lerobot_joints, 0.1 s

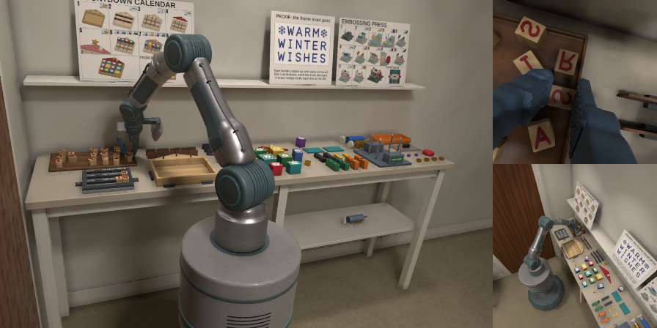R joints -35 35 98 -34 24 -124, 618 347 32, 49 7 -87, 14 -99 0, 23. Torso joints 39. Base. Camera -867 211 609, 90 -21 -38, -19 -98 9
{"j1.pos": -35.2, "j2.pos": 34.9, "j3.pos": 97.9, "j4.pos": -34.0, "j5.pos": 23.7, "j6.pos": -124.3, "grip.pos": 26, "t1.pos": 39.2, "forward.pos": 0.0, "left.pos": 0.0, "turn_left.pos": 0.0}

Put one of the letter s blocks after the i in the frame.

{"j1.pos": -35.2, "j2.pos": 33.4, "j3.pos": 97.2, "j4.pos": -31.4, "j5.pos": 25.5, "j6.pos": -127.2, "grip.pos": 20, "t1.pos": 39.3, "forward.pos": 0.0, "left.pos": 0.0, "turn_left.pos": 0.0}
